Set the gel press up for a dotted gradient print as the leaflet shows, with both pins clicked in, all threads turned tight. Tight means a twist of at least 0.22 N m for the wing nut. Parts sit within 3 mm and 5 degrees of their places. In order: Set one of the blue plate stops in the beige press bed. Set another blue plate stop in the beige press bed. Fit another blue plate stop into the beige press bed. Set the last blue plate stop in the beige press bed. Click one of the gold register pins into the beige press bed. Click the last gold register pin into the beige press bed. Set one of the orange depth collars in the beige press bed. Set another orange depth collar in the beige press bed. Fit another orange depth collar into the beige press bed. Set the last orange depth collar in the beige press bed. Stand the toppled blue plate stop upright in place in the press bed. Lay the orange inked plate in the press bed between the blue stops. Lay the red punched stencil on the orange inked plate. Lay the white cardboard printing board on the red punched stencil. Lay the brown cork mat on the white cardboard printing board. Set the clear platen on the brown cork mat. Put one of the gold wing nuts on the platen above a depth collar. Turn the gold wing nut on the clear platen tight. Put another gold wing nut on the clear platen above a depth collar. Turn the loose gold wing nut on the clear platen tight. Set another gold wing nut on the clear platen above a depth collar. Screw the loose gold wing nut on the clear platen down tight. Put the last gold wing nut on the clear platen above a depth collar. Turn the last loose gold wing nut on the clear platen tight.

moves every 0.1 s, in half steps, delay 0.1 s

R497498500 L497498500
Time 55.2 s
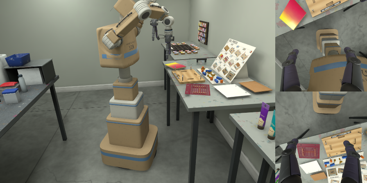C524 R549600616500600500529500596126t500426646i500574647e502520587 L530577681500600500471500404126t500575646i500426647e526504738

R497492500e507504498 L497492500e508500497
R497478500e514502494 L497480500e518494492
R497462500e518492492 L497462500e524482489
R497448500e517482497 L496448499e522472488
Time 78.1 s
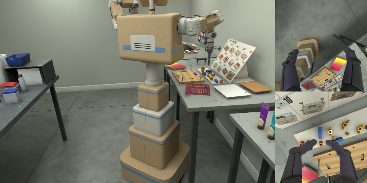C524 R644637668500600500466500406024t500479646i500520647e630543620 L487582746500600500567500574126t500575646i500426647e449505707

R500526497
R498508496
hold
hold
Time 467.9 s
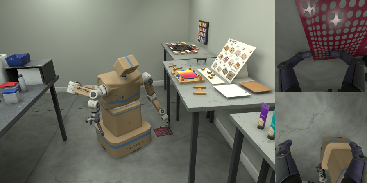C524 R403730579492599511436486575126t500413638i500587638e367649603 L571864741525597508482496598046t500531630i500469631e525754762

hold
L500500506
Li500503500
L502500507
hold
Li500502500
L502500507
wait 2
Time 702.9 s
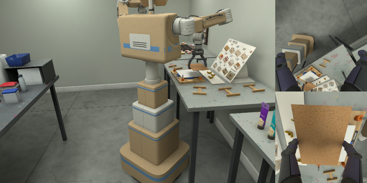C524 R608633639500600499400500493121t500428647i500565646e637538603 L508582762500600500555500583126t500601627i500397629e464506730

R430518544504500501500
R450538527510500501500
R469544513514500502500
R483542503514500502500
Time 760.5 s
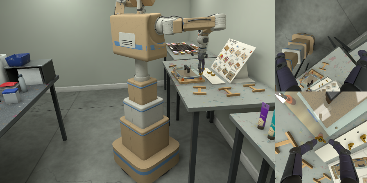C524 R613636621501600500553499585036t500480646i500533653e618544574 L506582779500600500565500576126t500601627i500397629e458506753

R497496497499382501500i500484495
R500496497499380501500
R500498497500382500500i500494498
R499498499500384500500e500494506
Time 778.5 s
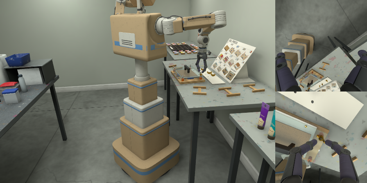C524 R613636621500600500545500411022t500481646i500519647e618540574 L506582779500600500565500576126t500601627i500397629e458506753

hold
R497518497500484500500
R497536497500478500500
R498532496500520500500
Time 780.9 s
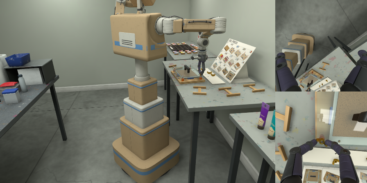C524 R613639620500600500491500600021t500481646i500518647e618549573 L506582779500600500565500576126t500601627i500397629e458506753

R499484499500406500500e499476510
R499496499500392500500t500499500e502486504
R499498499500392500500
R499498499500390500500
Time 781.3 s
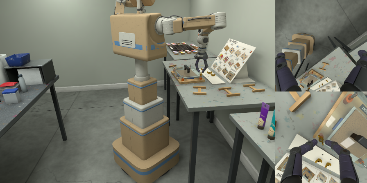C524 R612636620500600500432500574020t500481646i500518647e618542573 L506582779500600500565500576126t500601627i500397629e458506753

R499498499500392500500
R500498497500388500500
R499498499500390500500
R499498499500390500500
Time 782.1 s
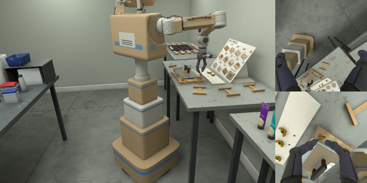C524 R612636621500600500425500433021t500481646i500518647e618541574 L506582779500600500565500576126t500601627i500397629e458506753

R499498499500392500500
R499498499500390500500
R497502497500394500500e500492508
R499520499500418500500
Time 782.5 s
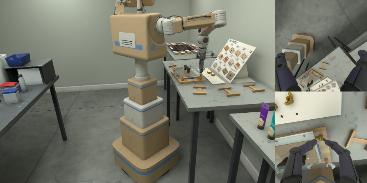C524 R612636621500600500493500400021t500481646i500518647e618540574 L506582779500600500565500576126t500601627i500397629e458506753

R499538499500444500500
R499532499500472500500
R500512497501490499500
hold
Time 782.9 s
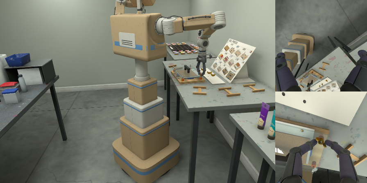C524 R613642621500600500528500404021t500481646i500518647e618542577 L506582779500600500565500576126t500601627i500397629e458506753

Ri500501500
R499498499t500504500i500495500
hold
Rt500504500
Rt500499500i500498500
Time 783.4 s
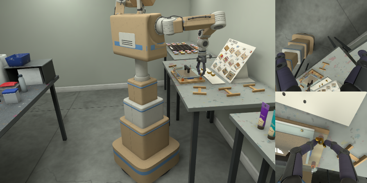C524 R613642621500600500528500404016t500483646i500515647e618542576 L506582779500600500565500576126t500601627i500397629e458506753

Rt500504499i500494498
Rt500508497i500488495
R499498499500506500500t500511496i500484493
R499498499500534500500
R499498499500566500500t500510496i500484494
R499498499500584500500
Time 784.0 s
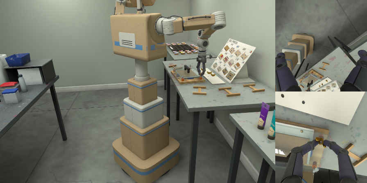C524 R612642621500600500519500402012t500485646i500513646e618542576 L506582779500600500565500576126t500601627i500397629e458506753

R499498499500590500500i500485494
R500498497500588500500t500510496
R500498497500588500500t500507497i500490496
R498498496500590500500t500506498i500492497
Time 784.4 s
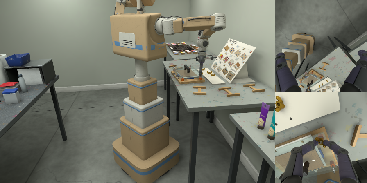C524 R612642621500600500460500408011t500485646i500513646e618544575 L505582779500600500565500576126t500601627i500397629e458506753

R498498496500588500500t500507497i500490496
R498498496500588500500t500509497i500489496
R498498496500588500500t500510496i500487495e502502504
R498498496500590500500t500512496i500486494
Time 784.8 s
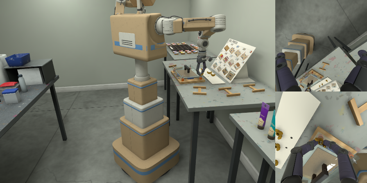C524 R612642621500600501414500449012t500484646i500513646e618546574 L505582779500600500565500576126t500601627i500397629e458506753

R498498496500588500500
R498498496499588501500t500511496
R497498494499586501500
R496498496500586500500
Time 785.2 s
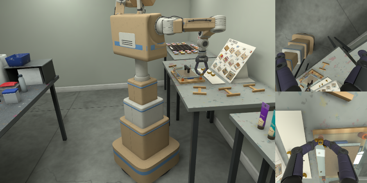C524 R613642621500600500401500510012t500485646i500513646e618547574 L506582779500600500565500576126t500601627i500397629e458506753

R497498494500588500500
R497498494500590500500e500504503
R497498494499586501500
R496498496499566501500
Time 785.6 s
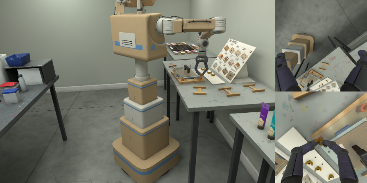C524 R613642621501600500424500565012t500485646i500513646e618548573 L506582779500600500565500576126t500601627i500397629e458506753

R496498496500544500500
R499498499500500500500
hold
hold
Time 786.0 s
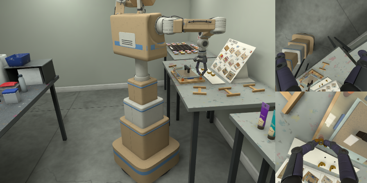C524 R613642621501600500446500584012t500485646i500514646e618549574 L506582779500600500565500576126t500601627i500397629e458506753

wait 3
Rt500505498i500493497
Rt500499500i500501500
Rt500497500i500502500
Rt500496500i500504500
Rt500493500i500508500
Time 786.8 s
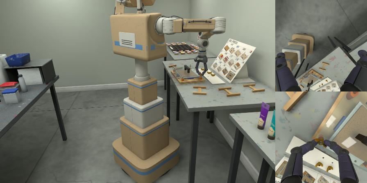C524 R613642621500600500443500582016t500483646i500515646e618549574 L505582779500600500565500576126t500601627i500397629e458506753

Rt500493500i500508500
Ri500507500
Rt500499500i500504500
R499480499t500501500
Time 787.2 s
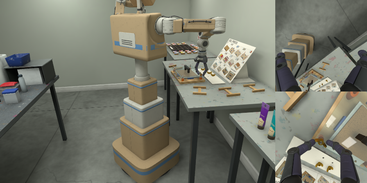C524 R613642621500600500443500582030t500476646i500522646e618549574 L506582779500600500565500576126t500601627i500397629e458506753

R499452499t500502500e500462497
R506430497500496500500i500499500e500438494
R517420491500488500500e494432492
R531436487500478500500i500498500
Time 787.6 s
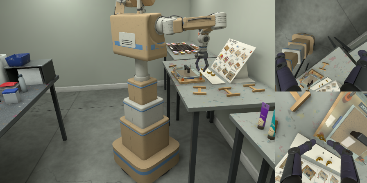C524 R614632621500600500441500581029t500477646i500523646e618542573 L506582779500600500565500576126t500601627i500397629e458506753

R546464483500468500500
R553490481499462501500
R556498481499460501500
R556498481500462500500
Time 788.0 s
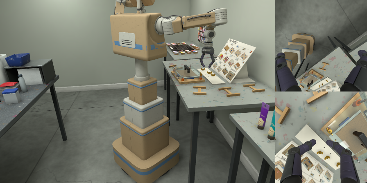C524 R623626617500600500424500565028t500478646i500522646e617536569 L506582779500600500565500576126t500601627i500397629e458506753

R553498481500462497500
R552498480500462497500
R554496479500460497500
R552496482500462500500
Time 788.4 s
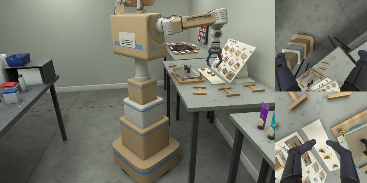C524 R635626614500600500409500543028t500478646i500522646e616536568 L506582779500600500565500576126t500601627i500397629e458505753

R546498483500466500500
R532498489500478497500
R514496494500490497500
R501496499
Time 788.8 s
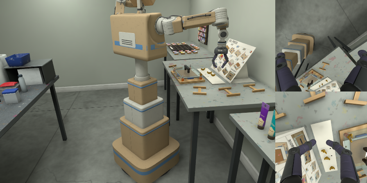C524 R644626611500600500403500523028t500478646i500522646e617536569 L506582779500600500565500576126t500601627i500397629e458505753

hold
hold
hold
B501501502
B506507513
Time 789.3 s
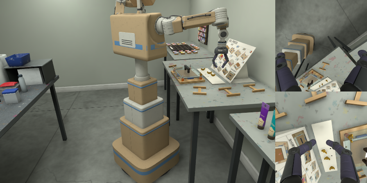C524 R644626611500600500403500523028t500478646i500522646e617536569 L506582779500600500565500576126t500601627i500397629e458505753

B514517529
B519524541
B519525541
B515518531
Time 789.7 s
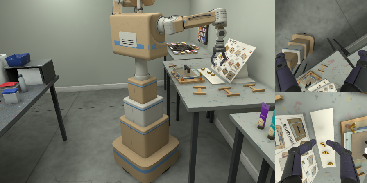C524 R645626628500600500401500516028t500478646i500522646e621536585 L496582786500600500559500580126t500601627i500397629e450506758

hold
hold
hold
hold
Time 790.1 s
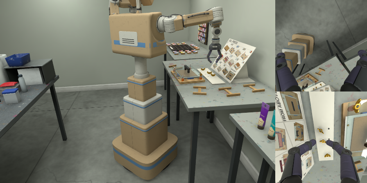C524 R645626643500600500401500511028t500478646i500522646e623536597 L487582793500600500555500584126t500601627i500397629e443505761

hold
hold
hold
hold
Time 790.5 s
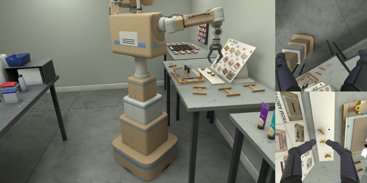C524 R645626643500600500401500511028t500478646i500522646e623536598 L487582792500600500555500584126t500601627i500397629e444506761

hold
hold
R497516500500496500500
R496538502500492500500
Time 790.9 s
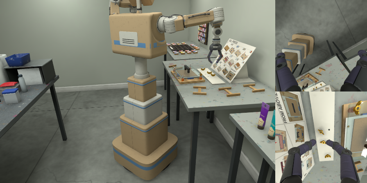C524 R645626642500600500401500511028t500478646i500522646e623536597 L487582792500600500555500584126t500601627i500397629e443505761

R497562500
R497574500
R499570499
R499550499501498499500
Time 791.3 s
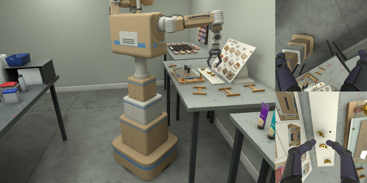C524 R645638643500600500400500507028t500478646i500522646e624542600 L487582792500600500555500584126t500601627i500397629e443505761

R497524497
hold
hold
hold
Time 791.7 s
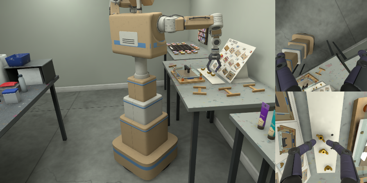C524 R645645643500600500400500507028t500478646i500522646e624546601 L487582792500600500555500584126t500601627i500397629e443505761

hold
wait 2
R499516499500502500500
R500532500499504501500
R500536500
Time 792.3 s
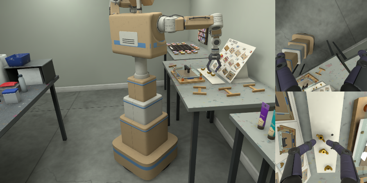C524 R645646643500600500400500507028t500478646i500522646e624546601 L487582792500600500555500584126t500601627i500397629e443505761

R499530499
hold
R497504497
hold
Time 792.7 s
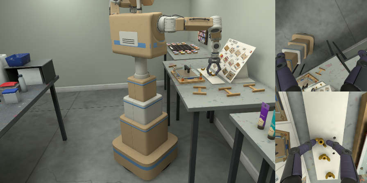C524 R645653643499600499400499508028t500478646i500522646e624550604 L487582792500600500555500584126t500601627i500397629e443505761

hold
Rt500505500i500496500
hold
Rt500505500i500496500
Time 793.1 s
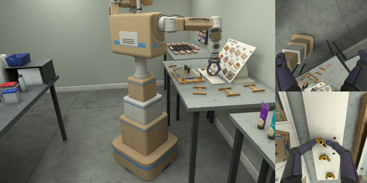C524 R645653643500600500400500508024t500480646i500520646e624550604 L487582792500600500555500584126t500601627i500397629e443505761

Rt500505500i500496500
Rt500505500i500496500
Rt500505500i500496500
Rt500501500i500499500
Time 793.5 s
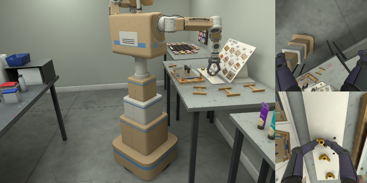C524 R645653643500600500400500508015t500485646i500517646e624550604 L487582792500600500555500584126t500601627i500397629e443505761

Rt500504498i500493498
Rt500508496i500487495
Rt500510495i500484493
R499482499
R499452499t500510496i500484493
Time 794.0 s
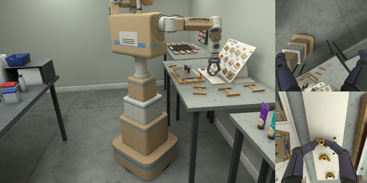C524 R645653643500600500400500508012t500487645i500515646e624550604 L487582792500600500555500584126t500601627i500397629e443505761

R497422500i500485494
R496398502501500499500e499444480
R483398512500496500500e497444494
R463408534500490500500e496452513
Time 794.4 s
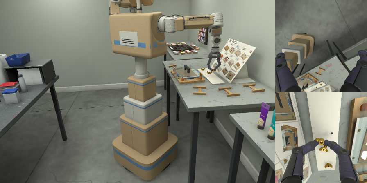C524 R645639643500600500400500508012t500487645i500515646e624543600 L487582792500600500555500584126t500601627i500397629e443506761

R442436560499482501500e497466541
R429468576499478501500e497482565
R423490584499476501500e495492579
R421498582500474500500
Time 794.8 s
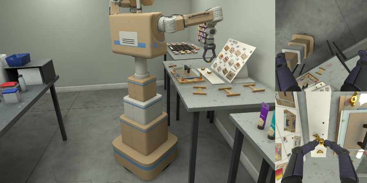C524 R635626654500600500400500497012t500487645i500515646e623535606 L487582792500600500555500584126t500601627i500397629e443505761

R420498584500474500500
R420498584500474500500
R423506581501476501500
R429522574501478501500
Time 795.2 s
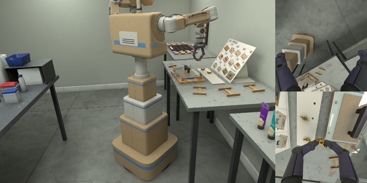C524 R619626671501600499402501479012t500487645i500515646e621535623 L487582792500600500555500584126t500601627i500397629e443505761

R448538553501484501500
R473544527
R492536506
R500518497501498499500
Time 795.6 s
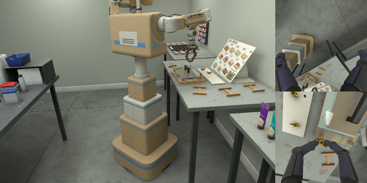C524 R608633683500600500405500468012t500487645i500515646e616540636 L487582793500600500555500584126t500601627i500397629e443505761

hold
hold
hold
hold
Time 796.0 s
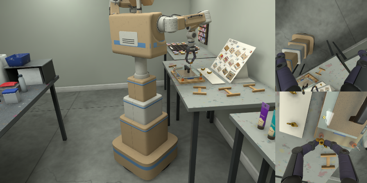C524 R608636683501600500405501467012t500487645i500515646e616541636 L487582792500600500555500584126t500601627i500397629e443505761

hold
R501498496
hold
hold
R500496497
hold
hold
R500498497
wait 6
R500500497
R498504496500500503500
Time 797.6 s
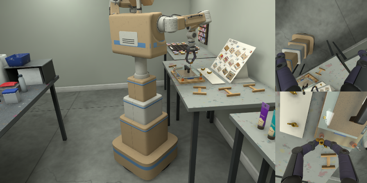C524 R608636683501600500405501467012t500487645i500515646e616541636 L487582792500600500555500584126t500601627i500397629e443505761

R498508496
R498510496499500501500
R498510496
R497510497
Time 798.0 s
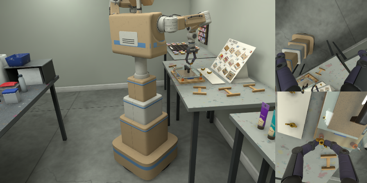C524 R608638683499600499406499467012t500487645i500515646e616542636 L487582792500600500555500584126t500601627i500397629e443505761

R499508499e498504509
R500508497e496502507
R500510497
R500510497
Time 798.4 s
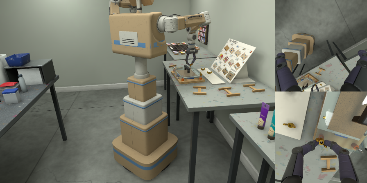C524 R608640683499600499405499467012t500487645i500515646e616543637 L487582792500600500555500584126t500601627i500397629e443505761

R500508497
R500498497
hold
hold
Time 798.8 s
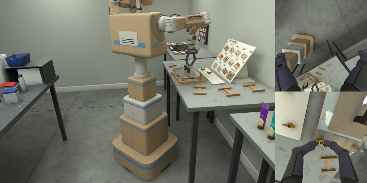C524 R608641683499600499405499467012t500487645i500515646e616544637 L487582792500600500555500584126t500601627i500397629e443505761

hold
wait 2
R500498497500546500500
R500498497500594500500
R500498497499614499500
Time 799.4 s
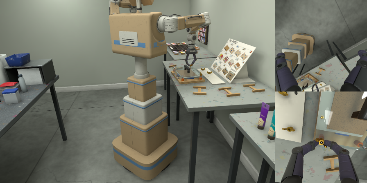C524 R608641683499600499401499487012t500487645i500515646e616545637 L487582792500600500555500584126t500601627i500397629e443505761

R498498496499618499500t500509497i500486495e500518500
R497498497500618500500t500510496i500485494e500504503
R499498499500620500500t500509497i500486495
R500498497500620500500t500511496i500485494e499498507
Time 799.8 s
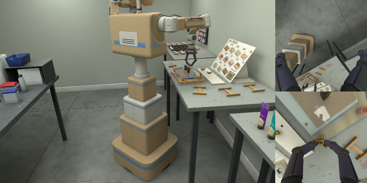C524 R608641683499600499424500565012t500486646i500514646e616548636 L487582792500600500555500584126t500601627i500397629e443506761

R500498497499616499500i500486494
R499498499499618499500e496498504
R499498499500620500500t500510496i500487495e499500501
R499498499500618500500t500511495i500486494e499500501
